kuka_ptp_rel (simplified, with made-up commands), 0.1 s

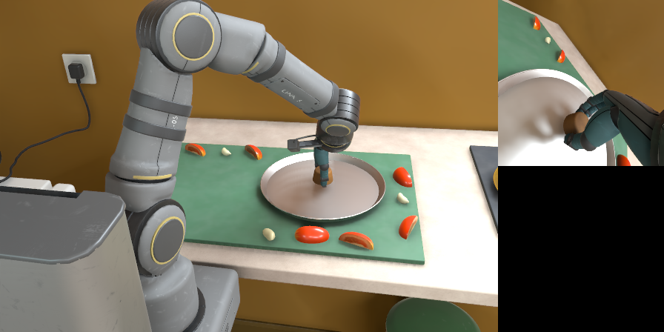R joints 20 19 -25 114 62 43 -100, 432 -215 929, 1 0 -100, 98 20 1, 34, tips 13 15 105, 18 62 105, 3 62 105. Torso joints 533. Base. Camera -423 -284 1461, 83 22 -51, 22 -97 -5

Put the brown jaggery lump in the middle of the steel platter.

PTP_REL {A1 0.18, A2 0.38, A3 0.23, A4 0.09, A5 0.58, A6 -0.22, A7 -0.62}
GRIP(19.1)
